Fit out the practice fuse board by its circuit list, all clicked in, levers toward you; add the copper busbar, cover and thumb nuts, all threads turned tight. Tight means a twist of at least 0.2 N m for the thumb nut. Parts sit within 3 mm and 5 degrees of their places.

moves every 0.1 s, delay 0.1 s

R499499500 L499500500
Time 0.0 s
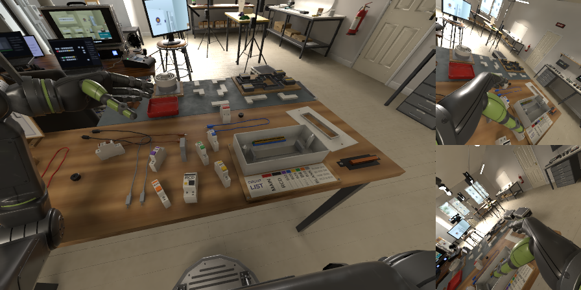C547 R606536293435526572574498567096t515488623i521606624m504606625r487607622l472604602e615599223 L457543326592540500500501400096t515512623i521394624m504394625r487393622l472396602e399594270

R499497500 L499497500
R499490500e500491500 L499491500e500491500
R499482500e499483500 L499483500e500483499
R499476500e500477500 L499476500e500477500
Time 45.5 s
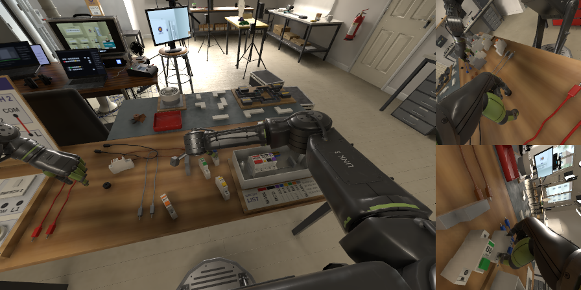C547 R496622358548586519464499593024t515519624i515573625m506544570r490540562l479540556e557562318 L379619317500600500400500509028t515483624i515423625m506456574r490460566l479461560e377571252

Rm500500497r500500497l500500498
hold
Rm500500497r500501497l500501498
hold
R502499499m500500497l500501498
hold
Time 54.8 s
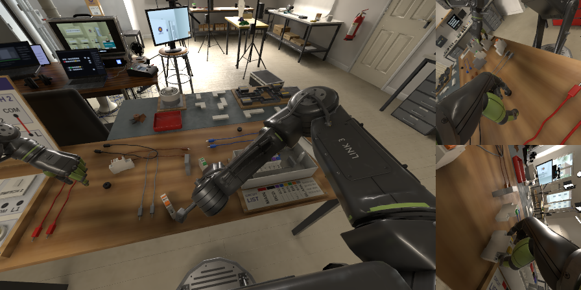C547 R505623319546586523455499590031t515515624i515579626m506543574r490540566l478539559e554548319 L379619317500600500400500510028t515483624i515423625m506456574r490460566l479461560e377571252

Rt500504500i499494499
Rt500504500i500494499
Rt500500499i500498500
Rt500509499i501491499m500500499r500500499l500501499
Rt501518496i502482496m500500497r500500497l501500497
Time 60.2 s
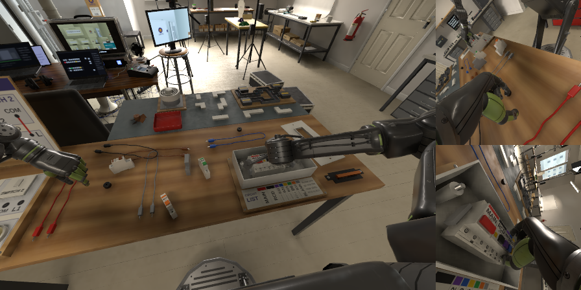C547 R562619346551585510486497599025t510519624i514573625m507545563r490543556l478542551e608547299 L379619317500600500400500509028t515483624i515423625m506456574r490460566l479461560e376571253

R500497498500497501500t504524495
hold
Rt501524494
hold
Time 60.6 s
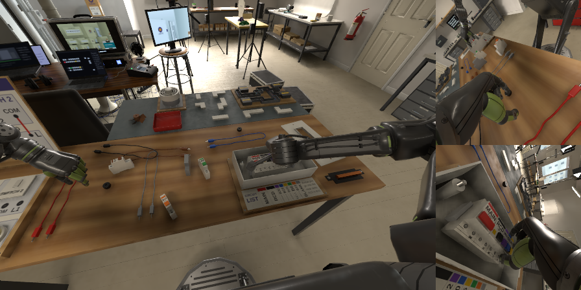C547 R562618345550586511482498598025t513519624i515573626m507545563r490543556l478542551e610546296 L379619317500600500400500509028t515483624i515423625m506456574r490460566l479461560e376571252

hold
R499497498
R499496499
R499496499
Rt500523495i503476493
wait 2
Rt500512498i502488497
Rt500500499i501500500
R499495499t500498500i500502500
R499493499t500496500i500504500
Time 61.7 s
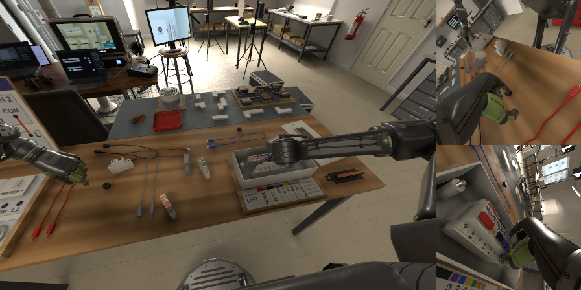C547 R562618345550586511482498598026t513518624i516574626m507545563r490543556l478542551e610546296 L379619317500600500400500509028t515483624i515423625m506456574r490460566l479461560e376571252

R500485498t501491500i500510500m500499503r500499502l500499501
R498475499499500500500t502488500i500512500m500499506r500496504l501497503
R488466501499499500500t502493500i500508499r500499505l501498505e493483504
R474463504500498500500m500500506r500499503e484480513
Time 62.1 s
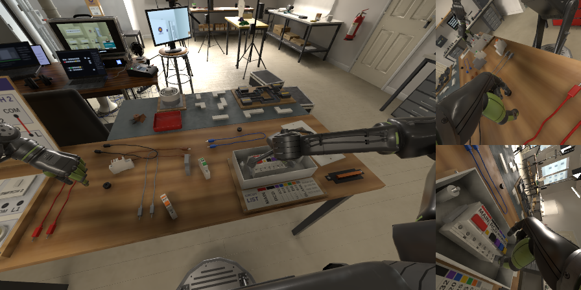C547 R561612345550586511481498598039t514509624i516583626m507544566r490542558l478540552e612544295 L379619317500600500400500509028t515483624i515423625m506456574r490460566l479461560e376571252

R459473506500496500500m500500505r500501505l500500502e468483524
R447487508499495500500m500499505l500500502e458489531
R442496506499494500500e450495532
R442499504500494500500r500500502l500500502e450497528
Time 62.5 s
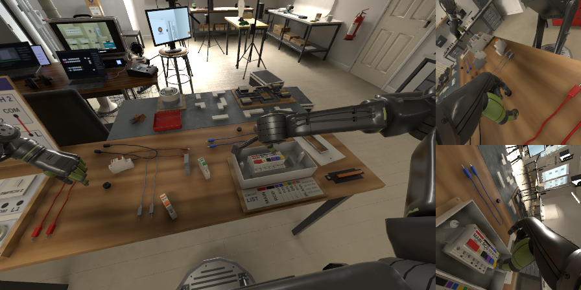C547 R545600348549586513476499597043t515507624i516586625m507544573r490541563l478539556e599536304 L379619317500600500400500510028t515483624i515423625m506456574r490460566l479461560e376571253

R442499500500494501500e449500524
R443499497500494501500r500499501l500500502e451501519
R443498493500494501500r500499501l501500502e450500515
R444499490500494501500e450500511
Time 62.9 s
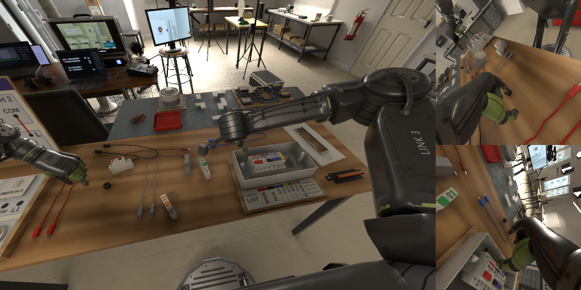C547 R519600349548586517468499595043t515507624i516586625m507543574r490541565l478539558e578536314 L379619317500600500400500509028t515483624i515423625m506456574r490460566l479461560e376571252

R444498486500493501500
R447500483499493501500
R454505483499494501500
R464511486500496500500
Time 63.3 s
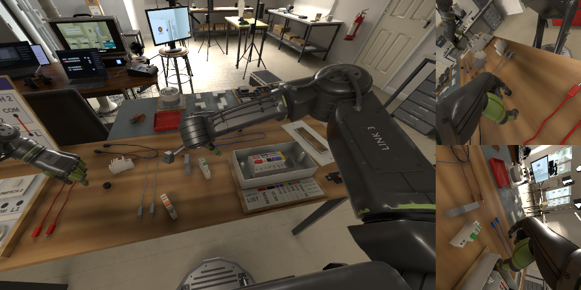C547 R498600345546586521460499592043t515507624i516586625m507543574r490540566l479539560e557536318 L379619317500600500400500509028t515483624i515423625m506456574r490460566l479461560e377571252

R478516491500497500500
R491516495
R499509498e495504500
Re499500500
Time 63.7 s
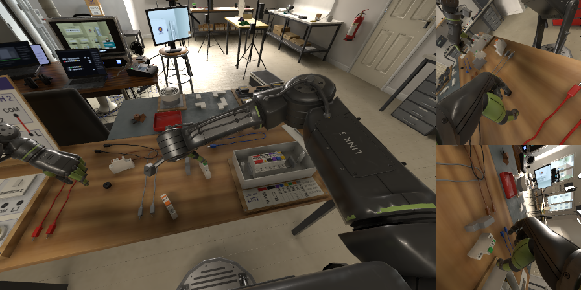C547 R484606340545586523455500589043t515507624i516586625m507543574r490540566l479539560e547541318 L379619317500600500400500510028t515483624i515423625m506456574r490460566l479461560e377571252

hold
R501499499
R502501499t500505500i499493500
R504509500501500500500
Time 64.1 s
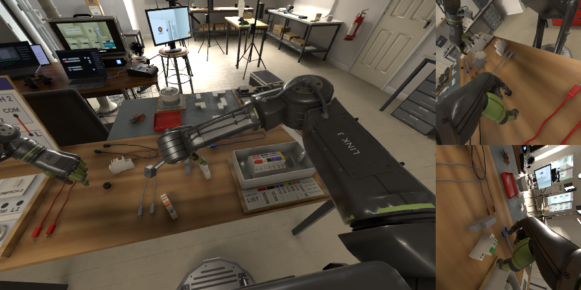C547 R484607340545587523455500589043t515507624i516586625m507543574r490540566l479539560e546541318 L379619317500600500400500509028t515483624i515423625m506456574r490460566l479461560e377571252

R508518501502500500500t500505500
R508526501t500504500i500495500
R507528501501500500500i500495500e496515500
R504524500t500504500i500495500
